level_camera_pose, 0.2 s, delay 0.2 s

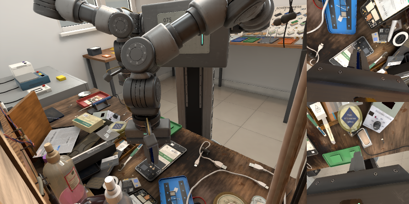R -108 333 635, 0 100 0, -68 0 73, 0. L -45 381 382, 0 100 0, -99 0 11, 8. Base. Camera 425, -5 47 88, 99 11 0
R473583409500600500432500573000 L489595346500600500401500511008 B500500500

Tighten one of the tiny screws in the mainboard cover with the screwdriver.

L489596345500600500403500526000
